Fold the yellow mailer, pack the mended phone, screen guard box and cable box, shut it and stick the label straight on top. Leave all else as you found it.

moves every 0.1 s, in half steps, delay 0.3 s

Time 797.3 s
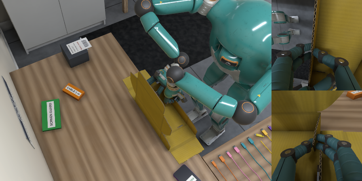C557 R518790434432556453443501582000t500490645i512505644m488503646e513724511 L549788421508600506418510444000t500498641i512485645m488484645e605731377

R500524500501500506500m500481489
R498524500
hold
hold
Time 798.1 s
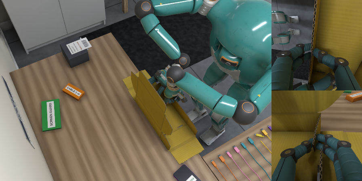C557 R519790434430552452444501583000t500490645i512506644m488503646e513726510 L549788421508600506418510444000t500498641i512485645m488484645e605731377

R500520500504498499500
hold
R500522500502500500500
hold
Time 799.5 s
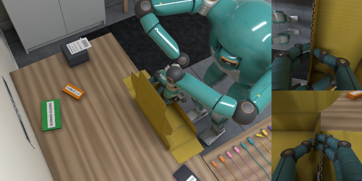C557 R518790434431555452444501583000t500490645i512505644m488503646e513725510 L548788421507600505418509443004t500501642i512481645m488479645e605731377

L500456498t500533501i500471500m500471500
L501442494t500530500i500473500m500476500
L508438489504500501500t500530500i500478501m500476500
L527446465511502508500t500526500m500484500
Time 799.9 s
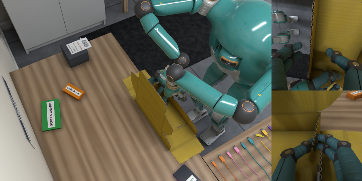C557 R518790434431555452444501583000t500490645i512505644m488503646e513725510 L548784421507600505418509443063t500535645i512455646m488454646e605729377

L546460442521502515500i500491500
L558470430525502518500
L559472426527502518500
L559476424527502518500e626502448
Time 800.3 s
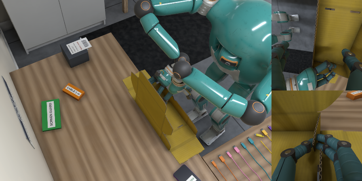C557 R518790434431555452444502583000t500490645i512505644m488503646e513725510 L552771416502599511417508444126t500571646i512429647m488427647e610723373

L555482421527502520500
L536500416529500520500
L510522409529502520500
R498522500 L492536408530502522500
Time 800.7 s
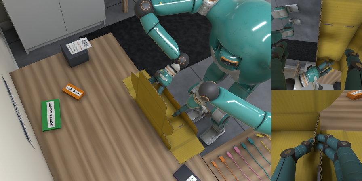C557 R519790434431555452443501582000t500490645i512505644m488503646e513725510 L565765400488595530416506447126t500575646i512426647m488426647e636725359

L482542408528502522500
L478544410525502520500
L479544416525502518500
L483538432521500515500
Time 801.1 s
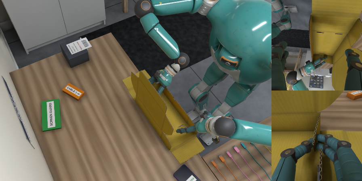C557 R519790434431555452443501582000t500490645i512505644m488503646e513725510 L567769381474583550414504449126t500575646i512426647m488426647e654730355

L488528451514500512500
L492516475507500507500
L497506490
hold
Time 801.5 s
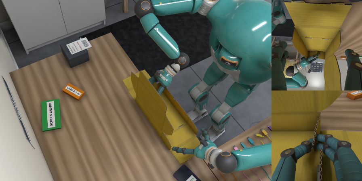C557 R519790434431555452443501582000t500490645i512505644m488503646e513725510 L563777365464569563413501450126t500575646i512426647m488426647e653740355

hold
hold
L498502498
L495502497
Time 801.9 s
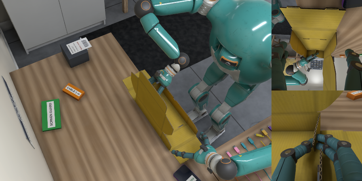C557 R519790434431555452443501582000t500490645i512505644m488503646e513725510 L563778363463567564413500450126t500575646i512426647m488426647e651742356

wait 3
Lt500502499i500498499m500498499
Lt500509495i500491496m500491496
Lt500518488i500481489m500481489
Lt500523483i500476485m500476485
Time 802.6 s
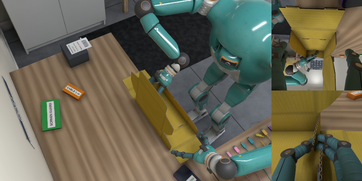C557 R519790434431555452443501582000t500490645i512505644m488503646e513725510 L562778363463567564413500450126t500575646i512426647m488426647e651742356

Lt500519484i500479485m500480485
hold
Lm500494495
Li500498498
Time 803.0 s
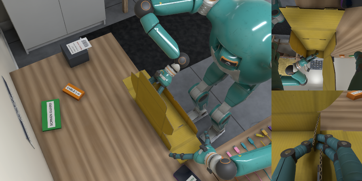C557 R519790434431555452443501582000t500490645i512505644m488503646e513725510 L562778363463567564413500450126t500594633i512406636m488406636e651742356

hold
L495510507502500500500t500492508i500510506m500511507
L491526524504498501500t500488511i500513509m500514509
L490540538507496505500t500488510i500513508m500513508
L489544546509496505500t500485511i500511508m500510507
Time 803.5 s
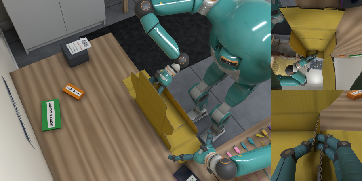C557 R519790434431555452443501582000t500490645i512505644m488503646e513725510 L562778363463567564413500450126t500602626i512398629m488398629e651742356

L485538545507498503500t500485509i500510506m500512508
L483526535505498503500t500486508i500513508m500513508
L485514523t500488505i500514507m500514507
L494506511500500500500i500512505m500502501
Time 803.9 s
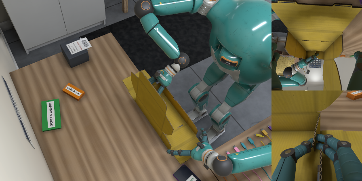C557 R519790434431555452443501582000t500490645i512505644m488503646e513725510 L560785370460563566415500448126t500589637i512412638m488412638e653747356

Lt500507497i500511502m500498499
L498502500t500508497i500506501m500499500
L496502501t500493502i500509503m500511504
Lt500474507i500520505m500523507
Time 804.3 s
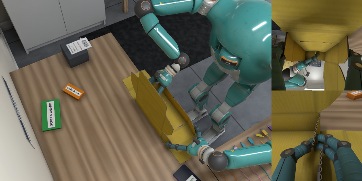C557 R519790434431555452443501582000t500490645i512505644m488503646e513725510 L558788376458561567415500447126t500575645i512425645m488424645e653750357

L496502501t500463508i500530506m500531507
Li500528504m500525505
L498502500t500473502i500524498m500527501
L498502500t500486500i500512497m500519499
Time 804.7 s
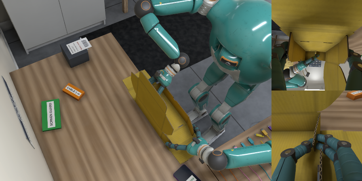C557 R519790434431555452443501582000t500490645i512505644m488503646e513725510 L558788376459562567415500448120t500570646i512435648m488431648e652750357

L496502501t500493498i500507495m500515497
Lt500491493i500507495m500513494
L496502501t500486492i500512495m500514494
L496500503t500474491i500525495m500525494
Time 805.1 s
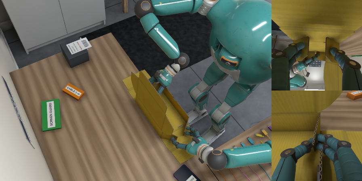C557 R519790434431555452443501582000t500490645i512505644m488503646e513725510 L557788377459562567415500448059t500539651i512467650m488458651e652750357

Lt500484497i500517499m500517498
L498502500t500495500i500508501m500508500
L498502500t500504502m500500501
L496502503t500505501i500497501m500497501
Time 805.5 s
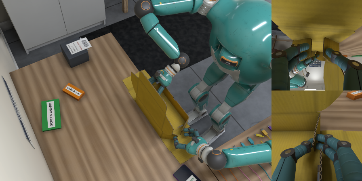C557 R519790434431555452443501582000t500490645i512505644m488503646e513725510 L557788377459562567415500448031t500525644i512480644m488474645e652750357

Li500498501
L496502503
L493502509t500502501
L487502520i500499500
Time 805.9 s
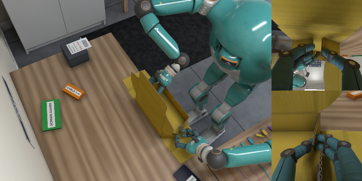C557 R519790434431555452443501582000t500490645i512505644m488503646e513725510 L557788378459562567415500448018t500521644i512488645m488483645e652750357

L480504527t500518502i500482502m500480502
L478504530t500526501i500466501m500471501
L479502532
L479502534
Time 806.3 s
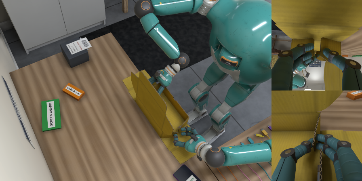C557 R519790434431555452443501582000t500490645i512505644m488503646e513725510 L555788380459562567415500448022t500523645i512486646m488482645e651750357

L477502534m500492500
L477502532
L479502532m500497500
L480502529i500499500
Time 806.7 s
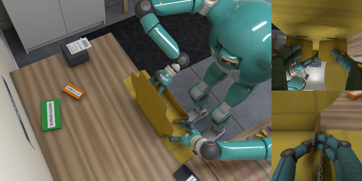C557 R519790434431555452443501582000t500490645i512505644m488503646e513725510 L551789387459562567415500447073t500546646i512455647m488457647e648751358

L485502523
L491502509
hold
hold
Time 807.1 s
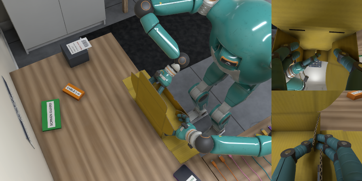C557 R519790434431555452443501582000t500490645i512505644m488503646e513725510 L547789393459562567415500448077t500547646i512453647m488454647e644752359

L507492481t500478499i500525499m500524499
L519480463t500464495i500534497m500533497
L534468442500504500500t500463493i500534495m500533495
L544460431498508498500
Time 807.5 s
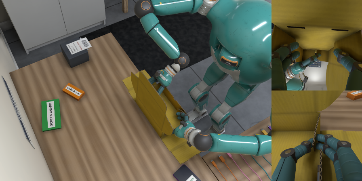C557 R519790434431555452443501582000t500490645i512505644m488503646e513725510 L546789395458561567415500447077t500547646i512453647m488454647e644753359

L552458429493524497500t500509503i500494502m500494502
L557460437491542497500i500488503
L546470455491542497500
L521488481494524499500
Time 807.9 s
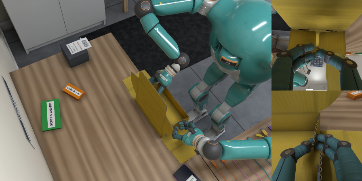C557 R519790434431555452443501582000t500490645i512505644m488503646e513725510 L553782384460562568414500450007t500510640i512487643m488487643e649748357

L503500495498508498500
hold
hold
L492506503502492500500
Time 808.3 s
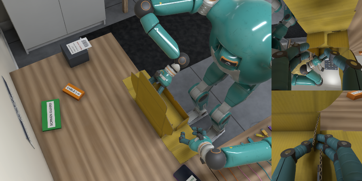C557 R519790434431555452443501582000t500490645i512505644m488503646e513725510 L563776375479567572404498473033t500526645i512475646m488475647e645743357

L491506505502490500500
L514492488496516501500
L538478468488542502500
L545480467479550511500
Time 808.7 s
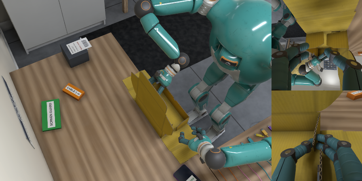C557 R519790434431555452443501582000t500490645i512505644m488503646e513725510 L562776375478566572404499471034t500526645i512475646m488475647e645743357

L541488476476546526500
L534498483474536538500
L527506490474528544500
L525510492475526546500
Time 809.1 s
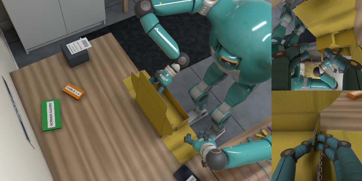C557 R519790434431555452443501582000t500490645i512505644m488503646e513725510 L569773371491572569400494494034t500526645i512475646m488475647e643740357

L523510492475526546500
L523510492475526548500
L525510492475528548500
L525510492475528548500
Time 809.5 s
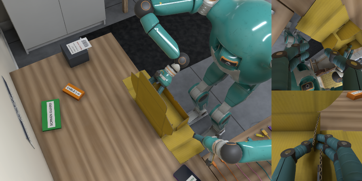C557 R519790434431555452443501582000t500490645i512505644m488503646e513725510 L576774368480581555411461525034t500526645i512475646m488475647e656738355

L525510492475526548500
L525510492475526548500e579474516
L525510492475526548500
L525512490475524546500
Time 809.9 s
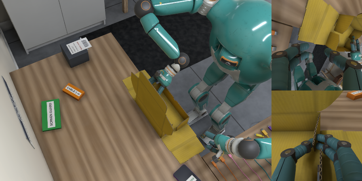C557 R519790434431555452443501582000t500490645i512505644m488503646e513725510 L581776367463581546434443549034t500526645i512475646m488475647e674737355

L523512490476522544500
L519510491481518535500
L513508492486514524500
L505504495492508513500
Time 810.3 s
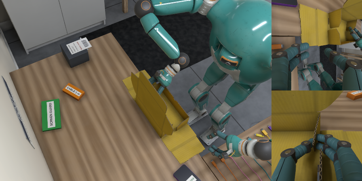C557 R519790434431555452443501582000t500490645i512505644m488503646e513725510 L587778365442571539472437573034t500526645i512475646m488475647e691731359

hold
hold
hold
hold
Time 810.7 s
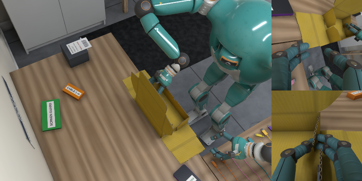C557 R519790434431555452443501582000t500490645i512505644m488503646e513725510 L589778364434565538489441580034t500526645i512475646m488475647e698730362

L500504498
L500504500
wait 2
L500502498
hold
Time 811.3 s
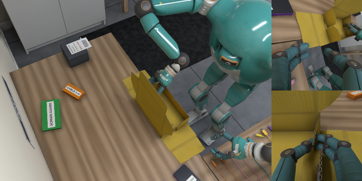C557 R519790434431555452443501582000t500490645i512505644m488503646e513725510 L589779365434565538489441580034t500526645i512475646m488475647e698731362

L498504498
L494522503
L493542505
L493554505502502502500
L496560501
L498562500500502502500
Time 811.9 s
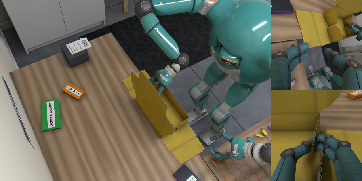C557 R519790434431555452443501582000t500490645i512505644m488503646e513725510 L589782365434565538489441580034t500526645i512475646m488475647e698732362

L497560505501500504500
L493556517
L485558537506502497500m500487503
R498524500 L478554552m500480506
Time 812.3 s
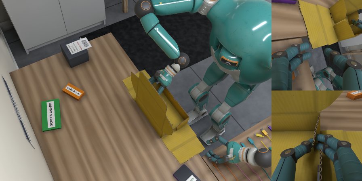C557 R519790434431555452443501582000t500490645i512505644m488503646e513725510 L588792365433563539491441580031t500526645i512475646m488480645e697742362

L475546559m500472508e481530497
L481526549m500466510
R497504494500500500500 L497504492502500500500m500465508
Li500512501m500469504
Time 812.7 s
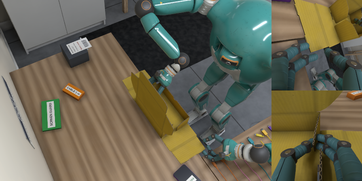C557 R519790434431554452443501582000t500490645i512505644m488503646e513725510 L584794369433564536491444582025t500526645i512473646m488495640e695743362

Li500512500m500468503
Li500512499m500467502
Li500513499m500466502
Li500514498m500465501
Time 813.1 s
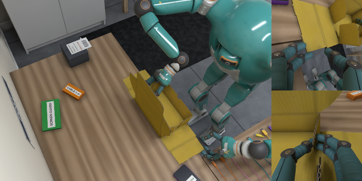C557 R518790434432554451443503582000t500490645i512505644m488503646e513725511 L583793369433566534489446584033t500526645i512469647m488484646e694740361

Li500515498m500464501
Li500517497m500463500
Li500518496m500462500
Li500519496m500461500
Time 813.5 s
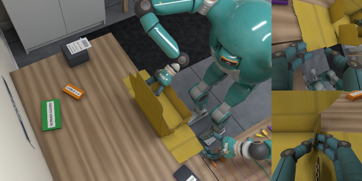C557 R518789434431554452444502583000t500490645i512505644m488503646e513725511 L583793369433565535490445583034t500526645i512469648m488482646e694740361

L501512496i500519495m500460500
L502498498i500505498
L504488501i500493501
L505492519504500497500i500490502
